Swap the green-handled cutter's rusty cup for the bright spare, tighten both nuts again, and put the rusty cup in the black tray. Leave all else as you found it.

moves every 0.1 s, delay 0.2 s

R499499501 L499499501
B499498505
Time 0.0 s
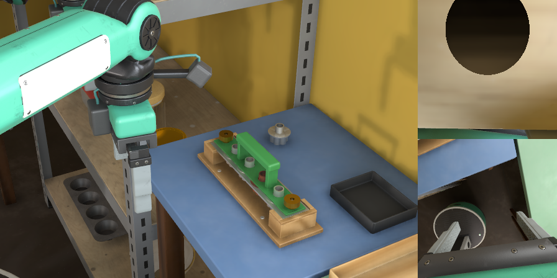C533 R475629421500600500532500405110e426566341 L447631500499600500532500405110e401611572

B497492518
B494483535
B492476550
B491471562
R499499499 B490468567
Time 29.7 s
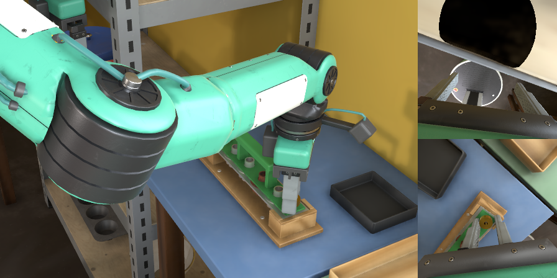C533 R530655442500600500456500410029e477576367 L436631509499600500562500422110e368611561

R499498500500560500500
R499498500500559499500
R498499501500560499500e495512503
R498499501501560500500
R498499501501561500500
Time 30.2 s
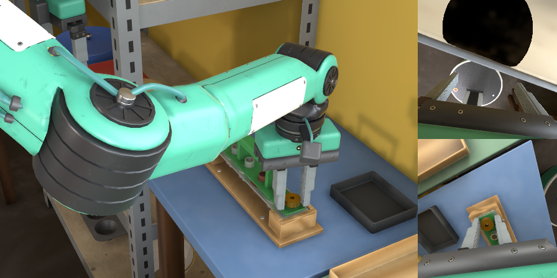C533 R530655441500600500400500499028e475580367 L437631509499600500562500422110e368611561

R500498500500560500500
R499499501500560500500
R499499501500559500500e494514505
R498499501500560499500
R498498501500560499500
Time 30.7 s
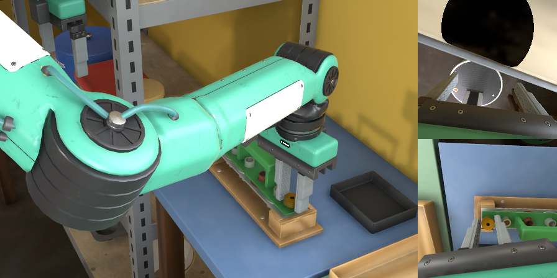C533 R530655441500600500454500589028e473585369 L437631509499600500562500422110e368611561

R499498500501560500500
R499499500501556500500
R499499500500536500500
R499498500500514500489
hold
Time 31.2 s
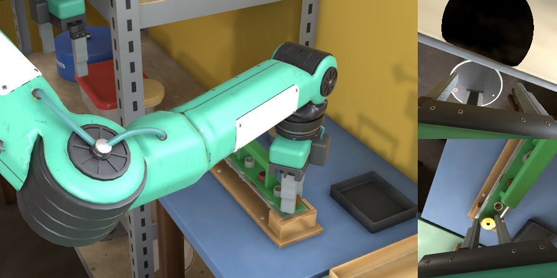C533 R530655441500600500546500589028e470591370 L437631509499600500562500422110e368611561

R498499500
hold
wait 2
R498499499499477500490e502499501
R498499499499454500500
R498499499499444500500
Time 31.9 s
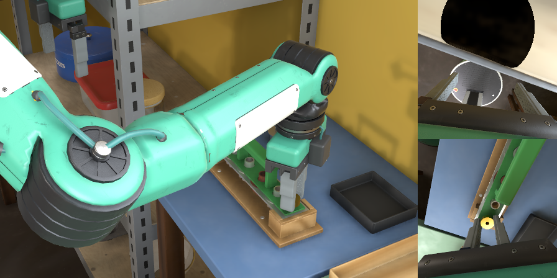C533 R530655442500600500538500592024e470591370 L437631509499600500562500422110e368611561

R498499499499443499500
R498499499499442499500
R498499498499443500500
R498499498499442500500
R498499498499443500500
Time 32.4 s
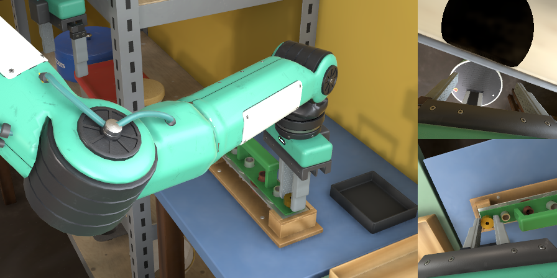C533 R530655442500600501440499580024e473584368 L437631509499600500562500422110e369611561

R498499498499443499500
R498500498498444499500
R498500498498444499500
R498500498498443500500
R498500498499442500500
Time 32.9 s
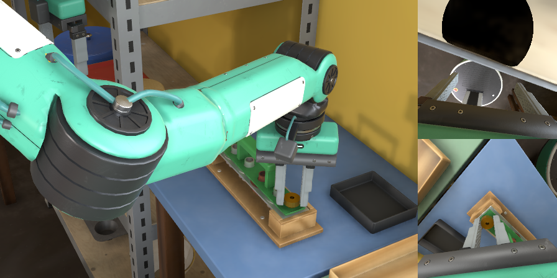C533 R530654442501600501400501491024e476579367 L436631509499600500562500422110e369611561

R498500497499442500500
R498500497499443500500
R498500497499443500500
R498500497499443500500
R498499497499443500500
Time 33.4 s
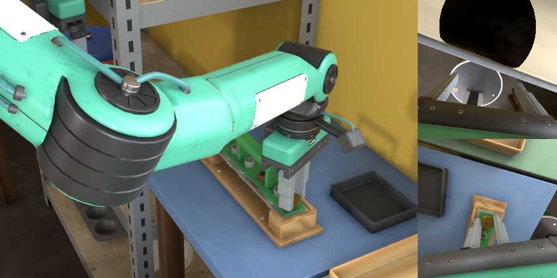C533 R530654442500600501457501410024e477575367 L437631509499600500562500422110e369611561

R498499497499443500500
R498499497499447500500
R498498497499465500500
R498497497499486500500
hold
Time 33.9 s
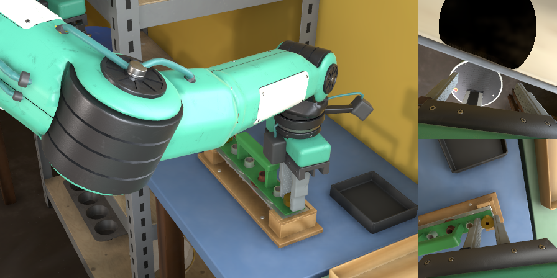C533 R530654442501600500544500410024e479573367 L437631509499600500562500422110e369611561

hold
R498498497
R498500497
hold
R498500497499500501510
R498500497499500501505
R498499498500500500500
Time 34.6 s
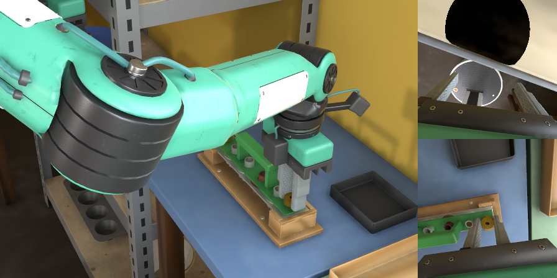C533 R530654442501600500546500411024e479573367 L436631509499600500562500422110e369611561

hold
R499499500500504500500
R499499500500523500500
R499499500500544500500
R500498500500554500500
